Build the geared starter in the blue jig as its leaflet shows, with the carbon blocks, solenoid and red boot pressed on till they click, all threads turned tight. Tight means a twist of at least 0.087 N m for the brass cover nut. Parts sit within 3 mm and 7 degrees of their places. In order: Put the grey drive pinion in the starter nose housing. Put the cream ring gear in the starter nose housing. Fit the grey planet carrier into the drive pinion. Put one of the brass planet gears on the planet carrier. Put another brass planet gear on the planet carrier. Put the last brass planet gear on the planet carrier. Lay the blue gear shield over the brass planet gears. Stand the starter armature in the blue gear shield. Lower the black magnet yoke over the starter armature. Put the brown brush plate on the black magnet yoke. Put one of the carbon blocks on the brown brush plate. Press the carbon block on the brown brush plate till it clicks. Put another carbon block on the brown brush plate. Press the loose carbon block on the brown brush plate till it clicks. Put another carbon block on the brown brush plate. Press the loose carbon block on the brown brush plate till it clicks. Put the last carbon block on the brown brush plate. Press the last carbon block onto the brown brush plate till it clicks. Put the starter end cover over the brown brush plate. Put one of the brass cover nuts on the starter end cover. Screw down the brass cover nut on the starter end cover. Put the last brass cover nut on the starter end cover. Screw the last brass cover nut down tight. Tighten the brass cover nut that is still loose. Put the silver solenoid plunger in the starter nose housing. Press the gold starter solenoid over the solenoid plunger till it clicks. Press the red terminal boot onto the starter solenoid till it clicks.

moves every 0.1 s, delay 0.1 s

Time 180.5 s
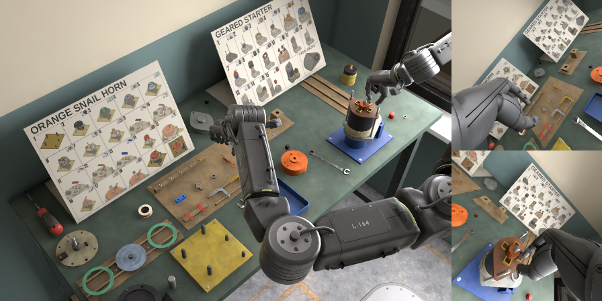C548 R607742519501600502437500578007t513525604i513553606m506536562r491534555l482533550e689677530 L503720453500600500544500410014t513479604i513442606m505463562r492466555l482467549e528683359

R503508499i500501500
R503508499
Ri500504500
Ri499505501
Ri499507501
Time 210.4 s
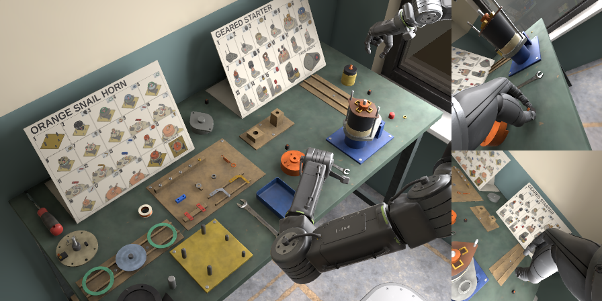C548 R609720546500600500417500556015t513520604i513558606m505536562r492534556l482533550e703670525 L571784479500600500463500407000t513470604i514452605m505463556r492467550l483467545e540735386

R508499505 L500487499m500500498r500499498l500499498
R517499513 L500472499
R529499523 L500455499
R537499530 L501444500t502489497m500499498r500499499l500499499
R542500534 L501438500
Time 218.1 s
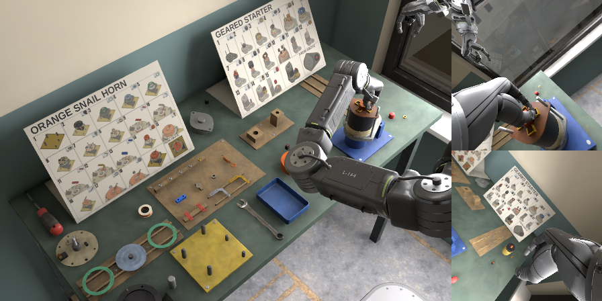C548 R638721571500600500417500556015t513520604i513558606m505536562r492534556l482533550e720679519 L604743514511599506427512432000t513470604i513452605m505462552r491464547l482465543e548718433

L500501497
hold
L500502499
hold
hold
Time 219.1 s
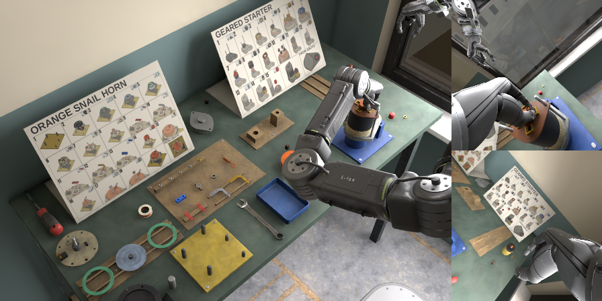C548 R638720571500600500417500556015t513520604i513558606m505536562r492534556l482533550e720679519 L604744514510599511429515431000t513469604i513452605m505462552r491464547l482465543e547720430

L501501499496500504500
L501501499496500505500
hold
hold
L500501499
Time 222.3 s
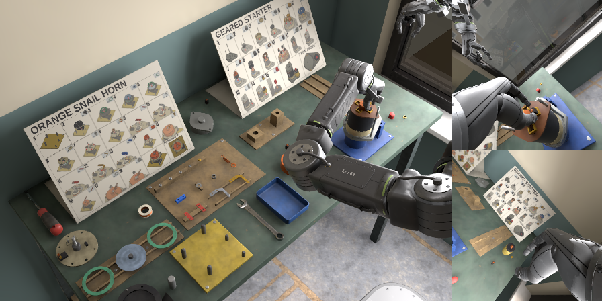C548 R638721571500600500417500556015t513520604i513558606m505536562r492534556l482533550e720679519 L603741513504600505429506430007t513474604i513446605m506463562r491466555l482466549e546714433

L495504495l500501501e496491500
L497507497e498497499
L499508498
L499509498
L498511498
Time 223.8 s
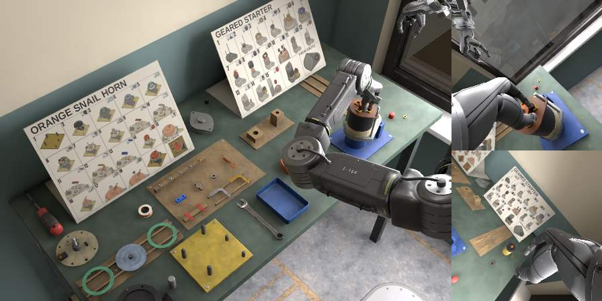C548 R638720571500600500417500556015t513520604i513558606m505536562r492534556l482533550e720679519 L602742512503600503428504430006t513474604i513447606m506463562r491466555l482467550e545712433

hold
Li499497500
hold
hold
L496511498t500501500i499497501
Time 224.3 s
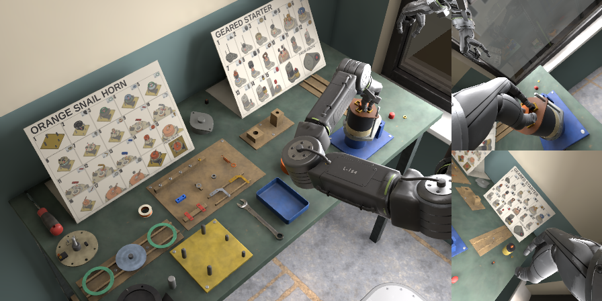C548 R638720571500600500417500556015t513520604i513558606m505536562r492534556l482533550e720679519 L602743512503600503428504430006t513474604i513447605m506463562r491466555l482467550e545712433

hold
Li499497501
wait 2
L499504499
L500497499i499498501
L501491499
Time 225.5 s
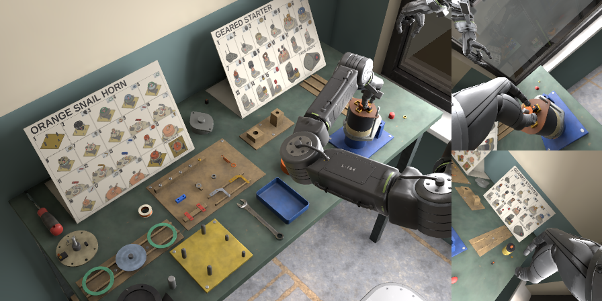C548 R638720571500600500417500556015t513520604i513558606m505536562r492534556l482533550e720679519 L601739512502600502429502430008t513475604i512445606m506463562r491466555l482467550e545710433

hold
hold
hold
L489497498501500501500
L476496498501500502500
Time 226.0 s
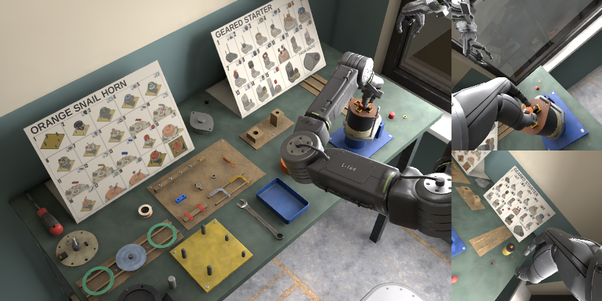C548 R638720571500600500417500556015t513520604i513558606m505536562r492534556l482533550e720679519 L601738512502600502429502430008t513475604i513446605m506463562r491466555l482467550e545710434

L459496499502499503500
L446498500503499504500t500501500i500499500
L439499500504499505500
L436500500504500505500
L436500500504500505500i500499500
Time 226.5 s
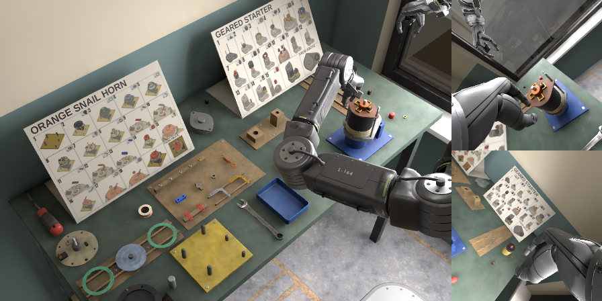C548 R638720571500600500417500556015t513520604i513558606m505536562r492534556l482533550e720679519 L582737512496600506429501429009t513476604i513446605m506463562r491466555l482467550e539708426

L436501499504499505500t500501500i500499500
L437504499504499505500
L440511499504499505500
L451527500e497506492
L465543499502499503500
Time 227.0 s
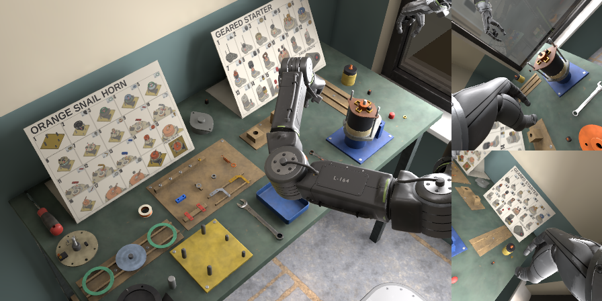C548 R638720571500600500417500556015t513520604i513558606m505536562r492534556l482533550e721679519 L555740513490599511430501429010t513477604i513445605m506463562r491466555l482467550e535709420

L481556499
L492561498501500502500
L498563498
L500561498
L501551498
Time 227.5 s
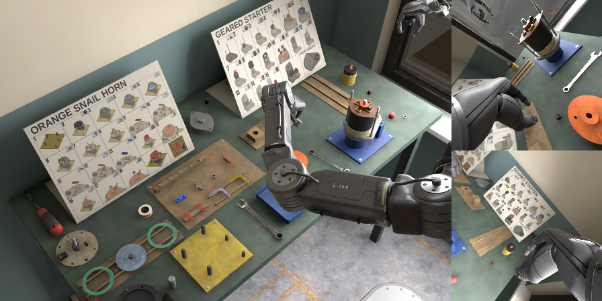C548 R638720571500600500417500556015t513520604i513558606m505536562r492534556l482533550e721680519 L548761513488599512430500429010t513477604i513445605m506463562r491466555l482467550e537717419

L501539498
L501523498
hold
hold
hold
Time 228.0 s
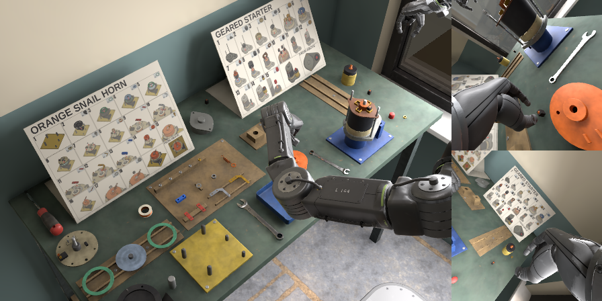C548 R638720571500600500417500556015t513520604i513558606m505536562r492534556l482533550e721679519 L548777513488598512430500429010t513477604i513445605m506463562r491466555l482467550e541724419

L500499499
hold
L500504499500499500500
L499512499500497500500
L499518498
L500518498
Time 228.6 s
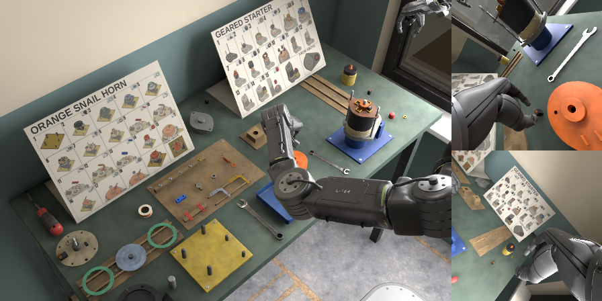C548 R638720571500600500417500556015t513520604i513558606m505536562r492534556l482533550e720679519 L548780513487598512431500428010t513477604i513445605m506463562r491466555l482467550e542724419

L500514498500499500500
hold
hold
hold
Lt500496500i500504500
hold
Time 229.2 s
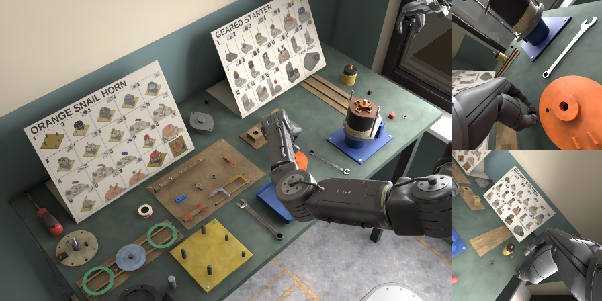C548 R638721571500600500417500556015t513520604i513558606m505536562r492534556l482533550e721679519 L548784513487599511432500427010t513477604i513445605m506463562r491466555l482467550e544727420

Li500504500
Lt500497500i501505500
Lt500497500i501505500
Lt500497500i501505500
Lt500498500i500504500
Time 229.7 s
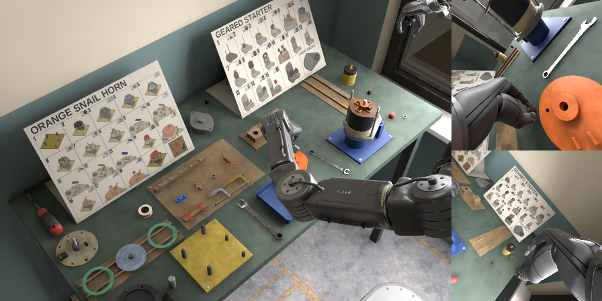C548 R638721571500600500417500556015t513520604i513558606m505536562r492534556l482533550e721679519 L548784513487599511432500427002t513472604i514451606m506463562r491466555l482467550e544727420

Lt500497499i500504498
Lt501492497i501508496m500500498r500500498l501500498
Lt501490497i502509496m500500497
Lt501490497i502509497r500500497
Lm500500497l501500498
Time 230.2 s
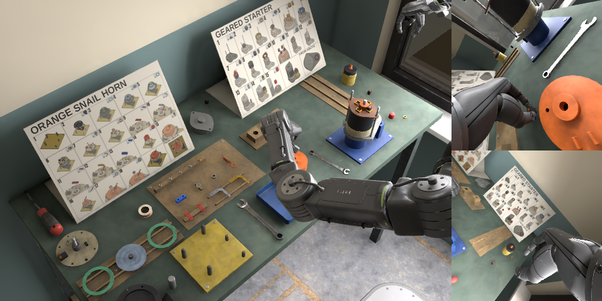C548 R638721571500600500417500556015t513520604i513558606m505536562r492534556l482533550e720679519 L548784513487599511432500427000t513471604i514453605m506463560r491466554l482467548e544727420

Lm500500497r500500498
Lr500500498l500500498
hold
Lm500500497r500500498l500500498
L500497499
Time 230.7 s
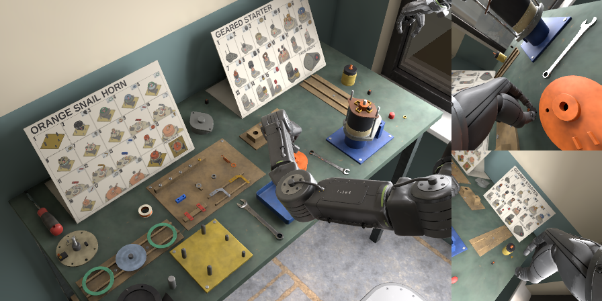C548 R638721571500600500417500556015t513520604i513558606m505536562r492534556l482533550e721679519 L548784513487599511432500427000t513471604i514453605m506463556r492466551l482467546e544727420

L500486499r500500498l500499498e495491500
L500472499m500499498r500499498
L500455498
L500444498
L500436498
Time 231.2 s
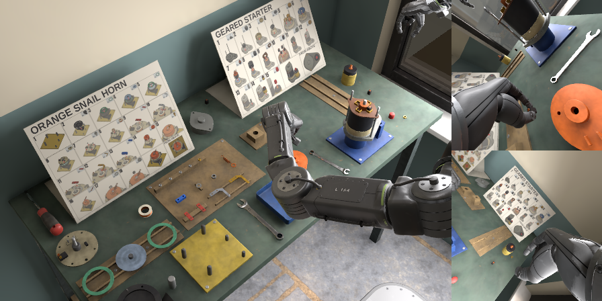C548 R638721571500600500417500556015t513520604i513558606m505536562r492534556l482533550e721679519 L548771513487598512432500427001t513471604i514453605m506462553r492465549l482466544e539721418

L501433498t502491497r500499499l500499499
L504433499
L510436500e492471505
L525447503501501499500e496475509
L542460506
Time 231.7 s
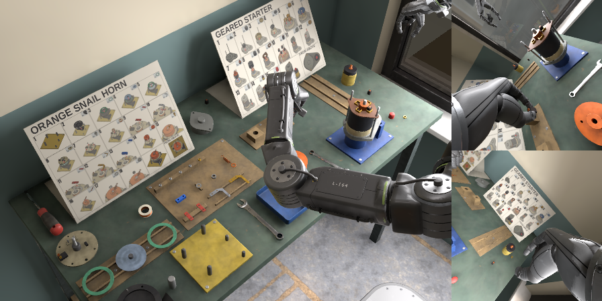C548 R638720571500600500417500556015t513520604i513558606m505536562r492534556l482533550e721679519 L551745513487598512432500427001t513471604i514453605m506462553r492464548l482465543e535709419

L555477508502501498500
L562489509502501498500
L565497509502501498500
L566499508502502498500
L565499508503502498500
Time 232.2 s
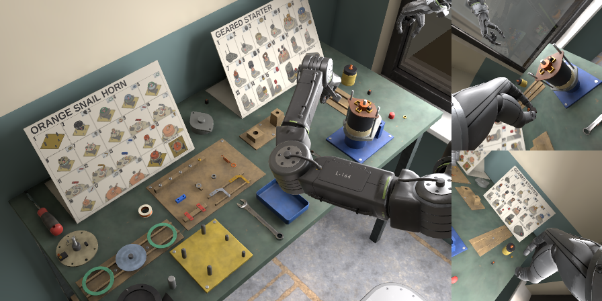C548 R638721571500600500417500556015t513520604i513558606m505536562r492534556l482533550e720679519 L577739518489598515431503428001t513471604i514453605m506462553r492464548l482465543e539708427

L562500508
L551502507502501499500
L538504504502501499500
L521503502
L509502499
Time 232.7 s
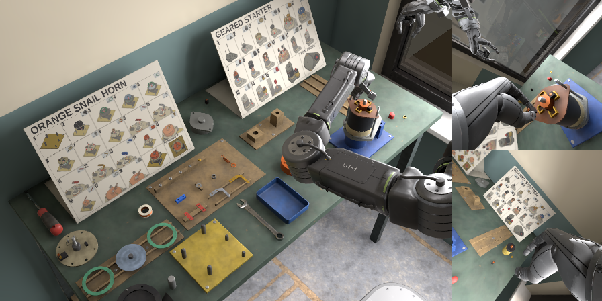C548 R638721571500600500417500556015t513520604i513558606m505536562r492534556l482533550e720679519 L597740521491598517430506429001t513471604i514453605m506462553r492464548l482465543e547711435

hold
hold
hold
hold
L499500498503500497500
L498500497505501495500
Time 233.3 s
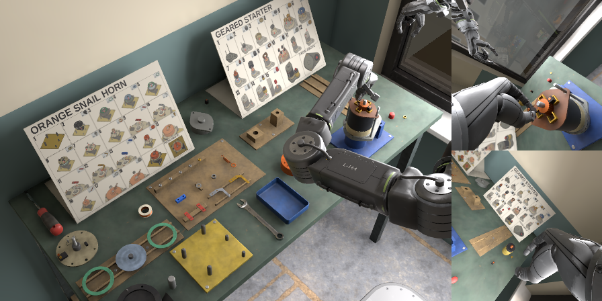C548 R638721571500600500417500556015t513520604i513558606m505536562r492534556l482533550e720679519 L597740521492598518430507429001t513471604i514453605m506462553r492464548l482465543e547711435

L498501497506501494500
L498501497505500495500
L499501498503500496500
L500503498
L500504499
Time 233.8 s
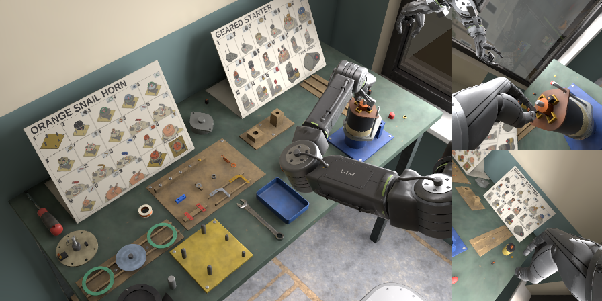C548 R638720571500600500417500556015t513520604i513558606m505536562r492534556l482533550e720679519 L597741521498597524430516431001t513471604i514453605m506462553r492464548l482465543e545715431

L500505499
hold
L500501498
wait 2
L500500498501501500500
L500501498501502500500
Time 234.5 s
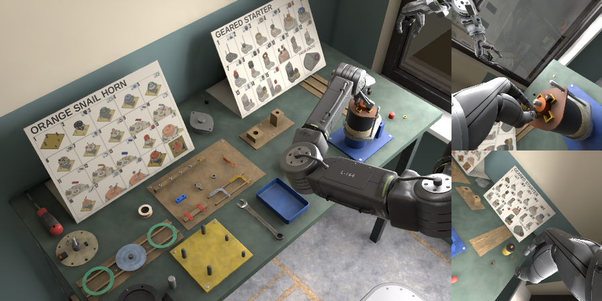C548 R638721571500600500417500556015t513520604i513558606m505536562r492534556l482533550e720679519 L597743521499597524430517431001t513471604i514453605m506462553r492464548l482465543e545716431

L500501498501502500500
L500501498t503491497r500499499
L500501498
L500501498
L500501498
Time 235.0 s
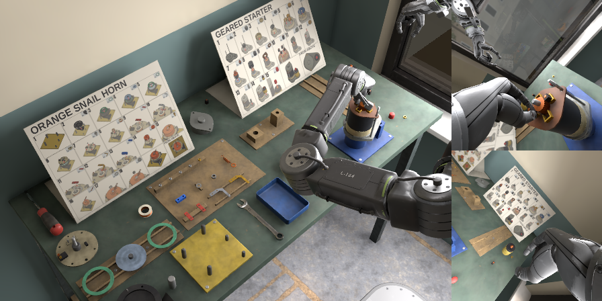C548 R638721571500600500417500556015t513520604i513558606m505536562r492534556l482533550e720679519 L597743521499597525429517432001t515471604i514453605m506462553r492464547l482465543e545716431

hold
L499500498
hold
L499500498500500501500t500491497
L500500498499500502500
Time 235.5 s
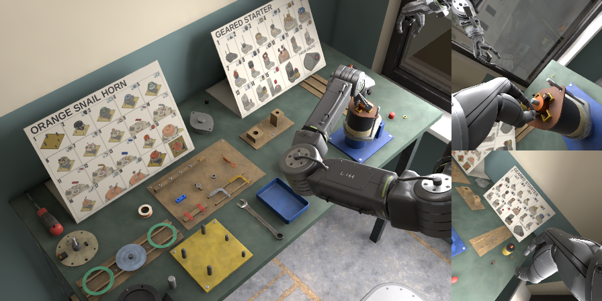C548 R638721571500600500417500556015t513520604i513558606m505536562r492534556l482533550e720679519 L597744521499597525429517432001t515470604i514453605m506462553r492464547l482465543e545716430

L501500499497500503500
L501500500496500504500e503489510
L501500500496500504500
hold
hold
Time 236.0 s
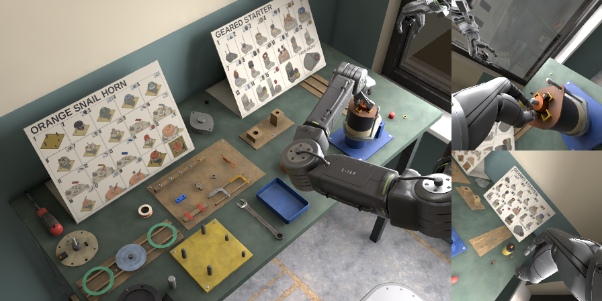C548 R638721571500600500417500556015t513520604i513558606m505536562r492534556l482533550e720679519 L597744521494598521428511432000t514470604i514453605m506462553r492464547l482465543e546713433

hold
Lt500494498i500508497
Lt500498499i500503499
Lt500501500i500499500
Lt500501500i501498500
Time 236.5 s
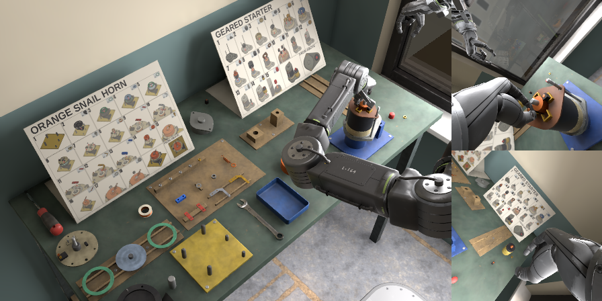C548 R638720571500600500417500556015t513520604i513558606m505536562r492534556l482533550e720679519 L597744521494598521428510432001t514471604i514452605m506462553r492464547l482465543e546713433

Lt500502500i500498500
Lt500502500i500498500
Li500498500
Li500497500m500501502r500501502l500500501
Li499497500m500501506r500502503l500501503
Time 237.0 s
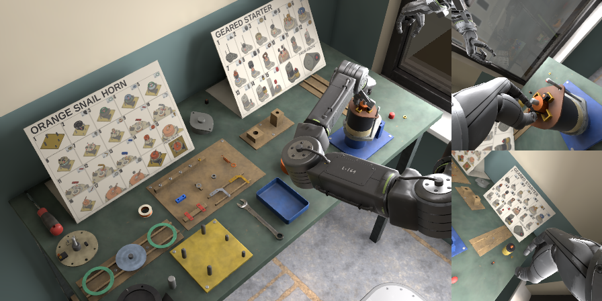C548 R638721571500600500417500556015t513520604i513558606m505536562r492534556l482533550e720679519 L597744521494598521428510432006t514474604i514449605m506462553r492464547l482465543e546713433

Lt499501501m500502506r500502506l501502504
Lm500501506r500500504l501501504
Lm500500504r500500502l500500503
Lm500500502r500500502l500500503
Lm500499502l500500501
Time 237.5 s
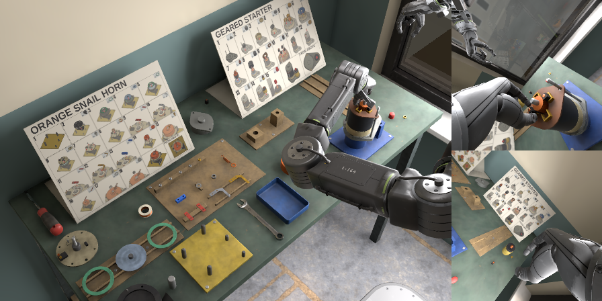C548 R638721571500600500417500556015t513520604i513558606m505536562r492534556l482533550e720679519 L597744521494598521428510432007t513475605i513446606m506464561r492465552l482467548e546713433

Ll500500501
L500496498r500500502l500500501
L499490498499500499500
L497487497495500498500
L494490496489500496500r500501501
L492495496486499495500
